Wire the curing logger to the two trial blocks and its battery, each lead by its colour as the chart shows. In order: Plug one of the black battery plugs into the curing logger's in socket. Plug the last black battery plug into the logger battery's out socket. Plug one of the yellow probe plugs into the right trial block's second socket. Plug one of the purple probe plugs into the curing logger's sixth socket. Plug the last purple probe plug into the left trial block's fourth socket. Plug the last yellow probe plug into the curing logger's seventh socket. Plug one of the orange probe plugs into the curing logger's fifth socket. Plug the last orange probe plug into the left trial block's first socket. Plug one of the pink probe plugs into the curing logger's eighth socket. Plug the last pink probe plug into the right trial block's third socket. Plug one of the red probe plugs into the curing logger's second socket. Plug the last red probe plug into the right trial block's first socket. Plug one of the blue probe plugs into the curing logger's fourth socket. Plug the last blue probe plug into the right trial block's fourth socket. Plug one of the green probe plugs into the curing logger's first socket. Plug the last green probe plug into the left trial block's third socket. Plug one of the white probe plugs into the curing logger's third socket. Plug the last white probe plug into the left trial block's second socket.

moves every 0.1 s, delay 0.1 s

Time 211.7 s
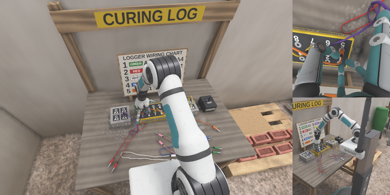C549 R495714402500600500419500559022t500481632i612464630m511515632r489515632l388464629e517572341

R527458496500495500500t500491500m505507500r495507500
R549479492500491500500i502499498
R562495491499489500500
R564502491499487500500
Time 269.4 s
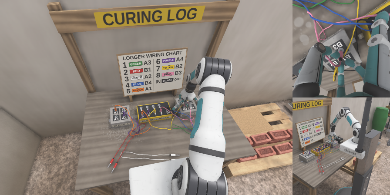C549 R577712417500600500476500597022t500481633i610464632m511515633r489515632l390464632e560578347

Rt500501500i503499497l496499496
Rt500502500m499498500r501499501l497499497
Rt500505500m497496500r503497501
Rt500505500m497496500r503496500
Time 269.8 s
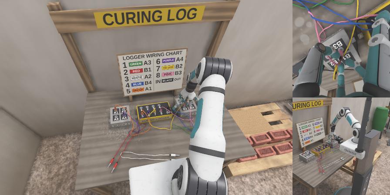C549 R577712417500600500476500597021t500482633i610464632m511515633r489515633l390464632e560577346

Rt500505500m497496500r503496500l497499497
Rt500505500m497496500r503495500
Rt500505500m497496500r503496500
Rt500505500m497496500r503495500
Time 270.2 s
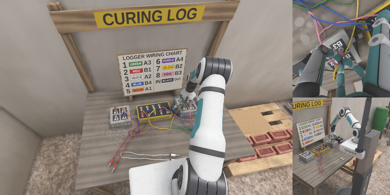C549 R577712417500600500476500597010t500488633i611464631m508510633r492511633l390464632e560577346

Rt500505500m496495500r504495500
Rt500500499m495495501r501499499
Rm495494500
Rt500503498m498498497r503497497
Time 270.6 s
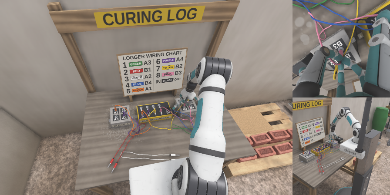C549 R577711418500600500476500597002t500490634i611464631m505505635r493508634l390464632e560577347

Rt500509495i500500499m496496494r506494495l499500499
Rt500513491i497501502m493493490r508490491l502501501
R500500499t500514488i495502505m492490488r509488489l505502504
R500501499t500515486i495502504m491489487r510487487l505502504
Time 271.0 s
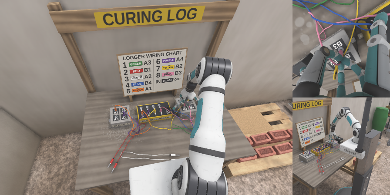C549 R577711418500600500476500597001t500491634i607465635m504505634r494508634l393465635e560577347

R500504499t500516486i496501503m491488486r510486487l504501503
R500508499i496501503
R500511499i495502503
R500514499i497501502l499500500
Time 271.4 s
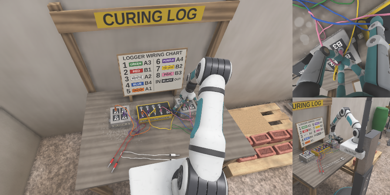C549 R577712418500600500476500597001t500492633i602467639m505505634r494508634l401468640e560578347

R500517499i498501501
R501518499i496501502
R501516499l501500501
R501516499i495501503m490488487l503501502
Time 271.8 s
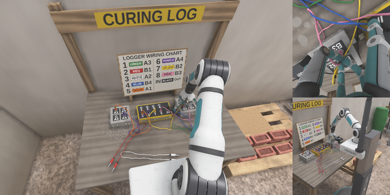C549 R577715418500600500476500597001t500491633i598468641m505505634r494508633l400468640e560580349

R501517499i495501502
Rl501500500
hold
Ri498501501l501500500
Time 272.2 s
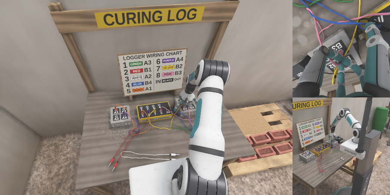C549 R577715419501600501477499597002t500491632i591470644m505505633r494508633l403468642e561581350

Ri498501501l504501502
hold
Rl505502502
R501514499t500515489i501500500m491490489r509488489l501501501
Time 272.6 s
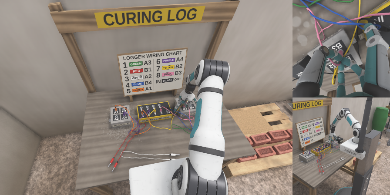C549 R577715419501600501476499597002t500491632i589471645m505505633r494508633l406469643e561581350

R501508499t500506494i510497495m496497494r504495494l492498495
R501503499t500495498i516495490m503506498r497503498l485495490
R501500499t500490500i519494487m506510500r495507500l485495490
R501489499t500489502m507511502r494508502l486495489
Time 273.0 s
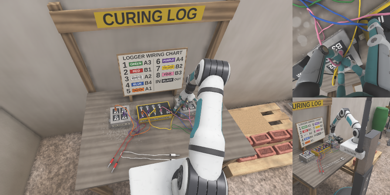C549 R577716418500600500476500597005t500489630i601467639m506507631r494509630l398467638e560580348

R500473498t500493502i509497492m504507502r496506502
R499459497t500499501i504499496r498502501
R498449497t500497500m502503500r498503500
R489451491500498500500t500494500m504505500r496505500
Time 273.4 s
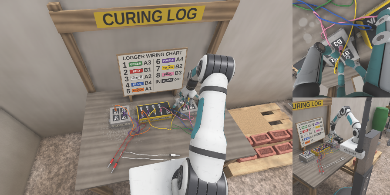C549 R577703417500600500476500597023t500480633i612464630m511516633r489516633l387463629e559573344

R471468478500496500500t500491500m506508500r494508500
R457486467499494500500t500490501m507509501r493509501
R451498463499493500500t500489505m507509505r493510505
R451503462500493500500t500493504m505507505r495507505
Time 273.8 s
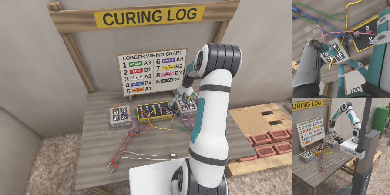C549 R566691409500600500471500596041t500471633i613464629m516523633r483523633l387463629e553559336

R451505461500492501500
R451505461500491501500
R451506462499491500500
R451506462499490500500
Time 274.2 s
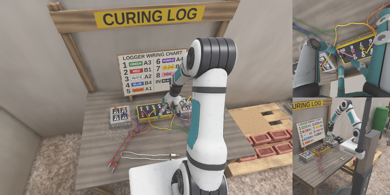C549 R544693393500600501460500592056t500464637i613464629m521529638r479529638l387463629e543551329

R451505462500489501500
R451505462500489501500t500499501
R451505462500490501500
R451505462499489501500
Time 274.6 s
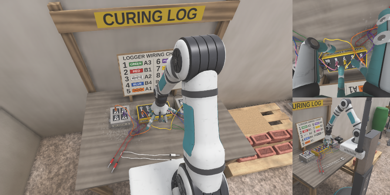C549 R520696375501600500444500583057t500464638i613464629m521529638r479529638l387463629e532547323

R451505462499489501500
R451505462500489501500
R452505462500489501500
R452505462500489501500
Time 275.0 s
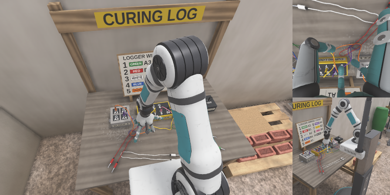C549 R498699359501600501431500573057t500463638i613464629m521529638r479529638l387463629e520545317

R451506462499490500500
R451506462499490500500
R451505463500490501500
R451504463500491502500
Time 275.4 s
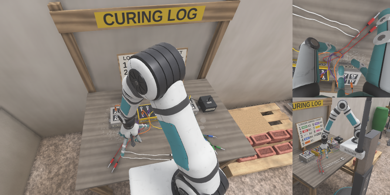C549 R476702342501600500421501561057t500463638i613464629m521529638r479529638l387463629e507547311

R451505463499492501500
R453510464499492501500
R457521468499493501500
R468533476500494501500
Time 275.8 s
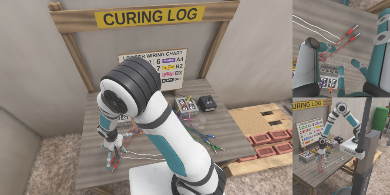C549 R458704329501600500414500551057t500463638i613464629m521529638r479529638l387463629e494550303

R484543488500495501500
R496540497499497501500
R501523501
R502508501500499501500
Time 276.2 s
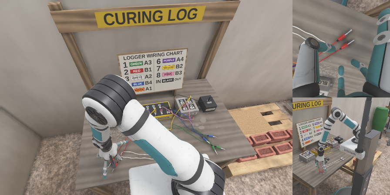C549 R449722322501600500411501545057t500463638i613464629m521529638r479529638l387463629e481563304

hold
hold
hold
hold
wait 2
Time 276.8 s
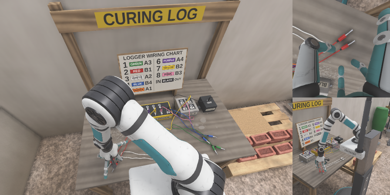C549 R449723322500600500410500544057t500463638i613464629m521529638r479529638l387463629e480565305

R502499500
hold
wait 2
R494511499
R487523499500501500500
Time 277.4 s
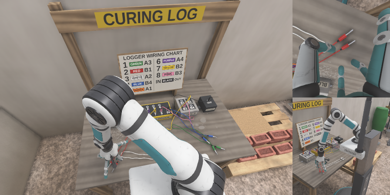C549 R449723322500600500410500544057t500463638i613464629m521529638r479529638l387463629e480564305

R485527499
R487525500
R492522500
R497518499
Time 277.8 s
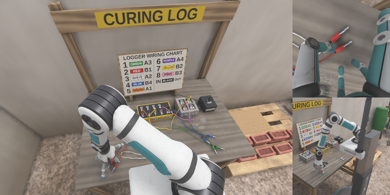C549 R443734323500600500411500545057t500463638i613464629m521529638r479529638l387463629e474575307

R500512499
R502507499
R508503496
R513500493
